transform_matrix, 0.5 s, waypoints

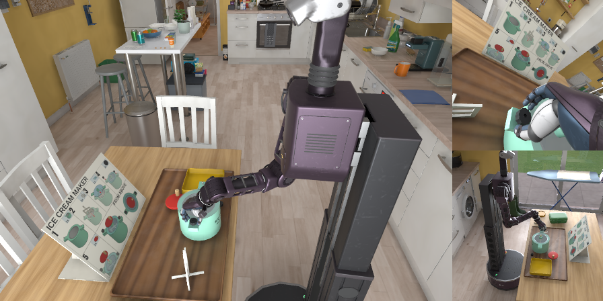R 415 -29 155, 0 2 -100, 95 -31 0, 35, tips 12 15 104, 20 63 105, 5 64 105, -8 34 56, -18 33 50. Base. Camera 164 677 956, 14 -82 -56, -99 -16 -2
matrix: 0.315 0.949 0.002 0.415 0.949 -0.315 0.016 -0.029 0.016 -0.004 -1.000 0.155; gripper: 0.035; thumb: 0.012 0.015 0.104; index: 0.020 0.063 0.105; middle: 0.005 0.064 0.105; ring: -0.008 0.034 0.056; little: -0.018 0.033 0.050
base: 0.000 0.000 0.000

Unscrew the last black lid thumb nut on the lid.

matrix: 0.436 0.900 0.004 0.413 0.900 -0.436 0.003 -0.030 0.005 0.002 -1.000 0.154; gripper: 0.036; index: 0.020 0.064 0.105; little: -0.017 0.033 0.050
